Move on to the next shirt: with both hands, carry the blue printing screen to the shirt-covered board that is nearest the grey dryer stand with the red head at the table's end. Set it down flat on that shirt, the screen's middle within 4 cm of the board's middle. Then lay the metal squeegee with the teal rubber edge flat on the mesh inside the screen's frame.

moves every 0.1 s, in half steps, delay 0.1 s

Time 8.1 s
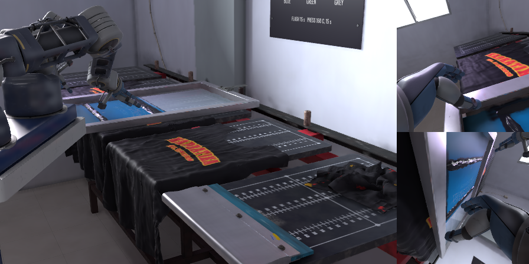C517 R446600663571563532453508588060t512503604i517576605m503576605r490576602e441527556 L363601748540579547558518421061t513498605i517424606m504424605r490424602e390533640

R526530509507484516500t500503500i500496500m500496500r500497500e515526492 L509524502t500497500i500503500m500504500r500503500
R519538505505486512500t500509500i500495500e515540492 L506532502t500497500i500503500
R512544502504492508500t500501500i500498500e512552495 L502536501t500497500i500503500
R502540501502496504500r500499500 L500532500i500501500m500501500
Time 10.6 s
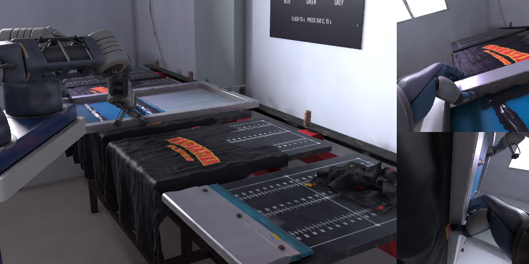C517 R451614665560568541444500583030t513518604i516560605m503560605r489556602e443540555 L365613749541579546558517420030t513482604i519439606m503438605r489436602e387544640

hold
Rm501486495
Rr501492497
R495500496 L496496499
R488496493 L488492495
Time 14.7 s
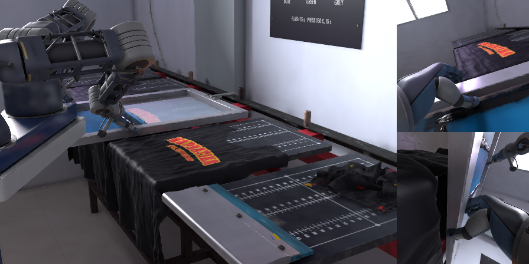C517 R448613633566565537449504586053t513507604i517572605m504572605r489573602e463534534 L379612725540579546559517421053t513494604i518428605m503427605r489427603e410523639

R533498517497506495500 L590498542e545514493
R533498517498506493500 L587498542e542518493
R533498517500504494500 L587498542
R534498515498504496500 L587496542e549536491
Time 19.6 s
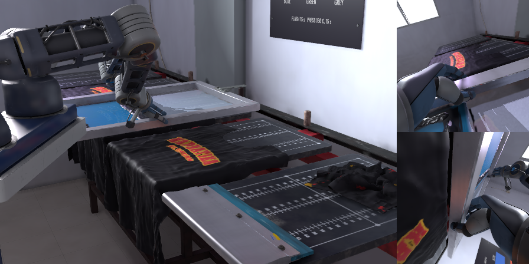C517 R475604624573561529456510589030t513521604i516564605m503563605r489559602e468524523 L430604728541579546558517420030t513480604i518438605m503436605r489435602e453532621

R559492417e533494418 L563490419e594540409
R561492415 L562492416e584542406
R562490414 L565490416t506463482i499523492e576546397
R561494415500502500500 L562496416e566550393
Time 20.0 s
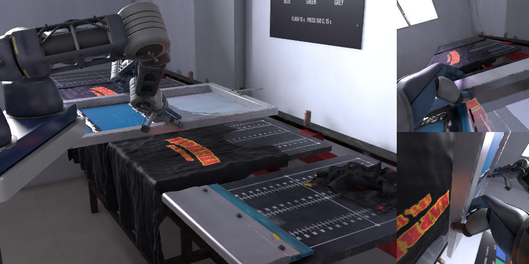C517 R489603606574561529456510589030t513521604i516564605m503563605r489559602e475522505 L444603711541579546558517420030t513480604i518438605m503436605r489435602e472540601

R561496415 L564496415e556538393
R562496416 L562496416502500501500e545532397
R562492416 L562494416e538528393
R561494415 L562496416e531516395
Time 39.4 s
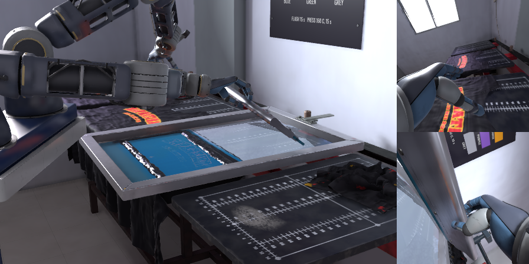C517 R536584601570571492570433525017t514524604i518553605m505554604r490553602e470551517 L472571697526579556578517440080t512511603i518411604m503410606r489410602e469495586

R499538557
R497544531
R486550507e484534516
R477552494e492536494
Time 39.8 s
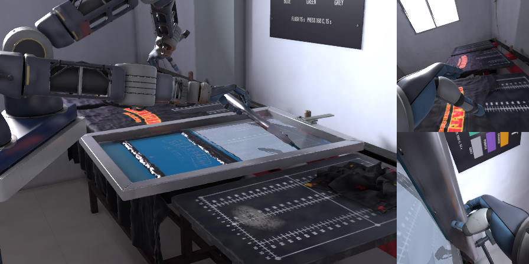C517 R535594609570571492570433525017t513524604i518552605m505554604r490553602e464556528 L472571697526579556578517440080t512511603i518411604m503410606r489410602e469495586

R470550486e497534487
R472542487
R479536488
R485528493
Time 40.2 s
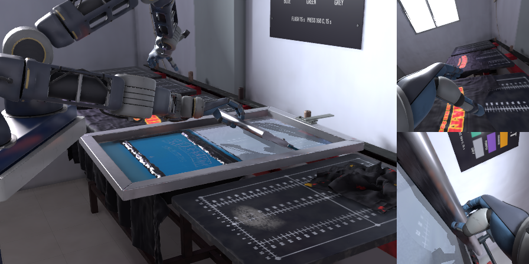C517 R530602607572569493568431525018t513523604i518552605m504555603r490553602e463562526 L472571697526579556578517440080t512511603i518411604m503410606r489410602e469495587

R491520495
hold
hold
hold
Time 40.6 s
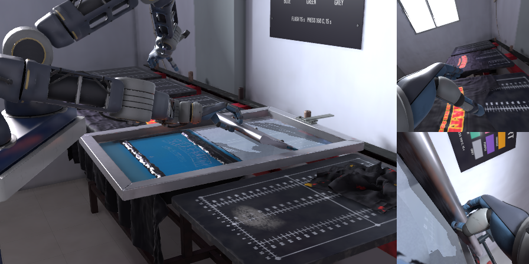C517 R530604607573568493567430525018t513523603i518554605m505555604r489554602e463563526 L472571697526579556578517440080t512511603i518411604m503410606r489410602e469495586

hold
Rt504536482r500495499
hold
hold
hold
R497504497
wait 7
R494514495499502510500t503534484i499480491m499489496r501495499
R491526492498502512500t502528489i499483494m499491497r501496499
R488532493496502517500t501525491i499485495m499492497e502494501
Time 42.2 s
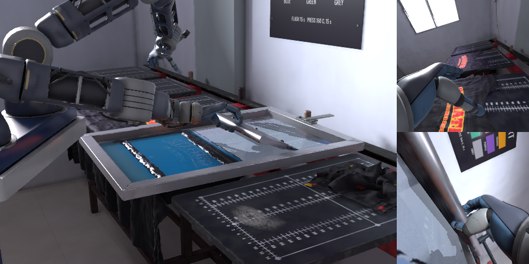C517 R529605606573568493567430525019t514523604i518555605m504555605r489554602e463564526 L472571697526579556578517440080t512511603i518411604m503410606r489410602e469495586

R488532493494500523500t500522492i498485495m500493497r501497499e506488502
R489522491490502528500t499521493i499486495
R488520490487502534500t498521494i499486496m501493498r500498500
R489512491486502535500t497521494r500499500
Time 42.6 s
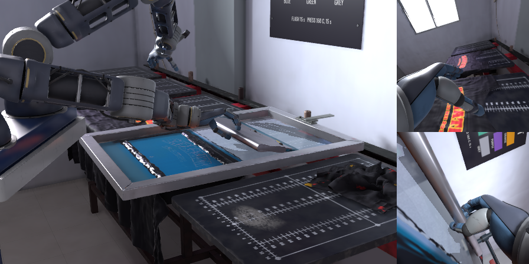C517 R527610605565575490574439528028t515519605i517560605m503559605r490555602e464561525 L472571697526579556578517440080t512511603i518411604m503410606r489410602e469495586

R491508492487502534500i500484496
R490502494488502529500t497524493m501492497r500497499
R491500495492500522500t500510497i500494498m500498499r500498499
R490502494496500515500t502494502i500501500m500504501r500499500
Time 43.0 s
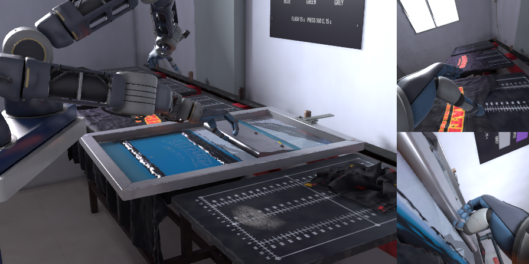C517 R525611604550585483584457532012t511530602i517556605m504553603r490553602e465558525 L472571697526579556578517440080t512511603i518411604m503410606r489410602e469495586

R490498494t503486503i499505501m499506502r500502501
R492490494t503484503i499506501m500507502r500504501
R495476493500500500500t502491501i500502500m500503501r500502500
R494458492501500496500t501492500i500503500m500504501r500506500
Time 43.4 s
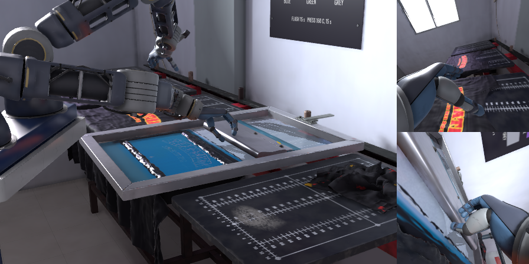C517 R523610603546587482586461532031t514517605i516562606m504560605r490555602e466557524 L472571697526579556578517440080t512511603i518411604m503410606r489410602e469495586

R493444489502500491500t499495499i501505499m500506500r500509500e514484480
R490432484507500482500t499486499i501516500m500517500r500517500
R489424475512502476500t499498500i501505500m500505500r500508500
R489422470514500470500t499489500i501512500m500512500r500515500
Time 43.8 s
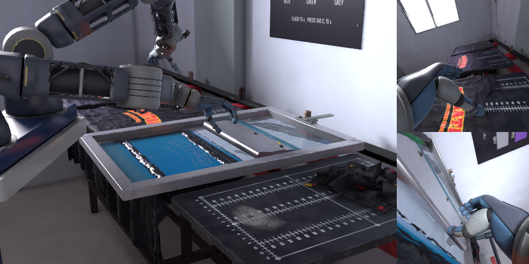C517 R522600601552584484583454531046t514510605i517569606m504567606r490565603e469554520 L472571697526579556578517440080t512511603i518411604m503410606r489410602e469495586

R490422465514500470500t499494500i501506500m500506500r500509500e520476457
R491430464509500476500t500485499i501515499m500516500r500517499e518478457
R493438468507500485500t500493499i500505499m500507499r500507499
R493454474504500493500t500491498i500507498m500510499r500508500
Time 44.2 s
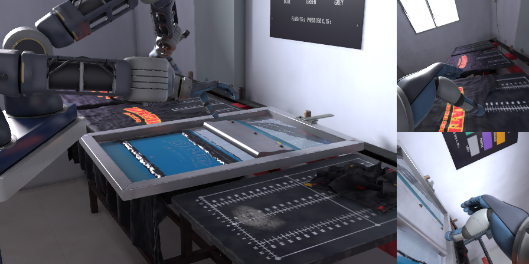C517 R521583594568572492572435526075t513496605i518585605m504582606r490583602e474546509 L472571697526579556578517440080t512511603i518411604m503410606r489410602e469495587

R495466481r500506500
R496482489
R498492496t500498500
hold
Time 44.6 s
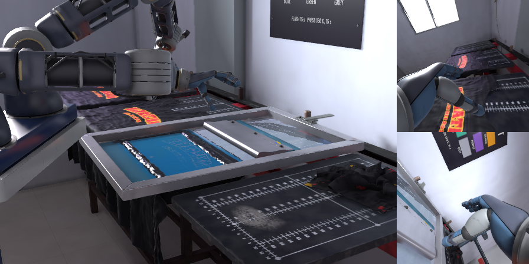C517 R521577591570571493570434525081t512490603i518585605m503589605r490590602e475544506 L472571697526579556578517440080t512511603i518411604m503410606r489410602e469495586

R497498500
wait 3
R497498497
hold
hold
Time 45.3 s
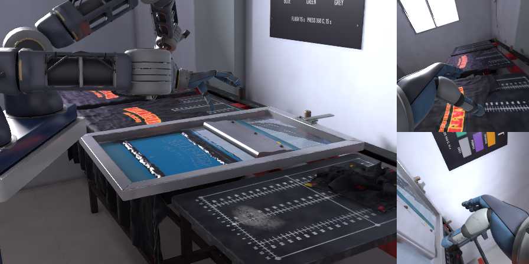C517 R521577591570571492571434525081t512490603i518585605m503589605r490590602e475544506 L472571697526579556578517440080t512511603i518411604m503410606r489410602e469495586

hold
R498498499501500498500
hold
hold
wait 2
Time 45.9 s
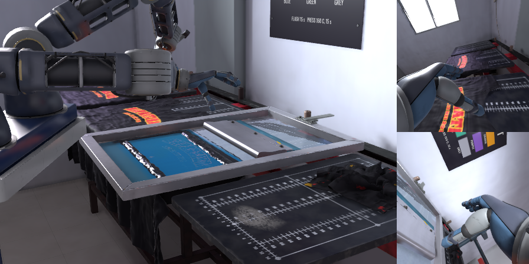C517 R521577591570571493570433525081t512490603i518585605m503589605r490590602e475544506 L472571697526579556578517440080t512511603i518411604m503410606r489410602e469495586

hold
hold
hold
hold
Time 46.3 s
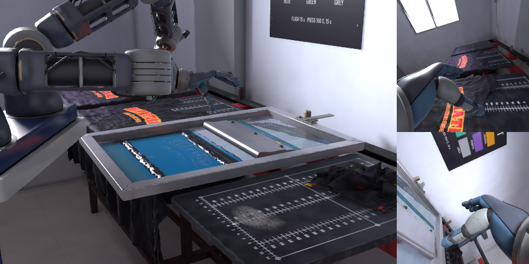C517 R521577591570571493570433525081t512490603i518585605m503589605r490590602e475544506 L472571697526579556578517440080t512511603i518411604m503410606r489410602e469495586

hold
hold
hold
hold
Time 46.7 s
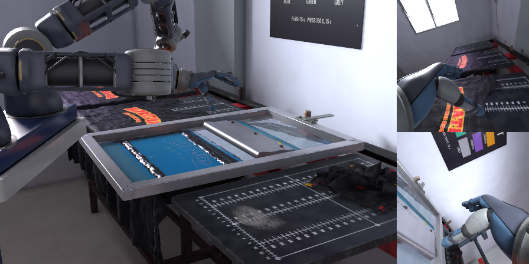C517 R521577591570571493570433525081t512490603i518585605m503589605r490590602e475544506 L472571697526579556578517440080t512511603i518411604m503410606r489410602e469495586

done
